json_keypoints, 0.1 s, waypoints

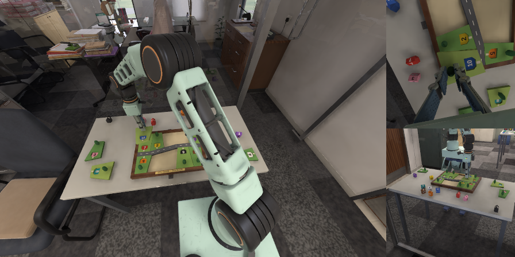R 503 342 857, 0 0 -100, -100 -5 0, 18. Base. Camera -4 126 1412, 63 -8 -77, -12 -99 0
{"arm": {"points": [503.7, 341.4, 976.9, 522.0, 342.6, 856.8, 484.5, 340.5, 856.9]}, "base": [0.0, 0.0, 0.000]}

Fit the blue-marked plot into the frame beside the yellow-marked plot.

{"arm": {"points": [508.8, 276.1, 976.3, 524.0, 277.1, 856.4, 494.3, 274.9, 856.3]}, "base": [-0.1, 0.2, 0.000]}
